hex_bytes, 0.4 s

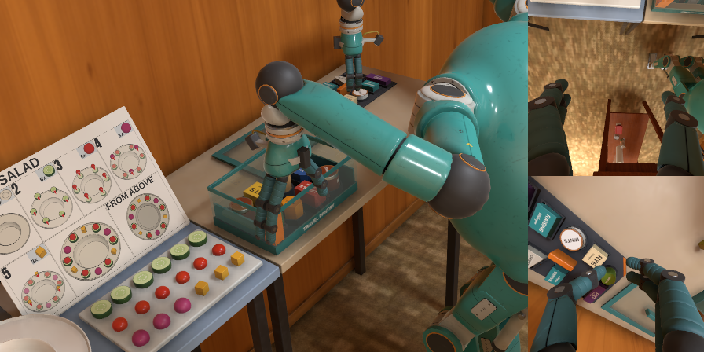R 137 863 1726, -4 100 -3, 5 -3 -100, 28, tips 0 -23 146, 12 22 146, -12 22 146. L -31 706 960, 1 100 0, 68 0 74, 126, tips 0 75 145, 12 -74 147, -12 -74 147. Base. Camera 960, -6 55 83, 99 12 0

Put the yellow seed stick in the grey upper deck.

82FB528547F27FAB86C5A800800800800800800800800800800800800800800800000800800800800800800800800800800800800
